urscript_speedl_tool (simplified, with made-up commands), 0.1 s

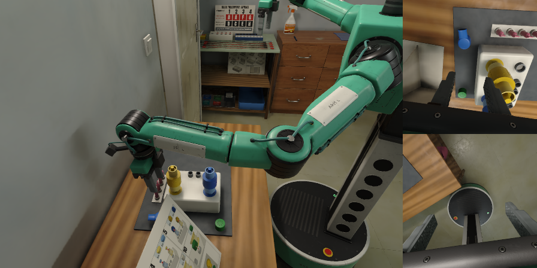R 279 288 1133, 0 100 0, 48 0 88, 110. L -150 560 481, 14 99 -1, 21 -2 98, 46. Base. Camera 764, -1 62 79, 100 2 0

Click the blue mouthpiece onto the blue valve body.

right: speedl(in_tool([0.000, 0.000, 0.000, 0.00, 0.00, 0.00]), a=5)
right: rq_move(0)
left: speedl(in_tool([0.053, -0.047, 0.213, 0.00, -0.08, -0.25]), a=5)
left: rq_move(149)
set_base([0.000, 0.000, 0.00])
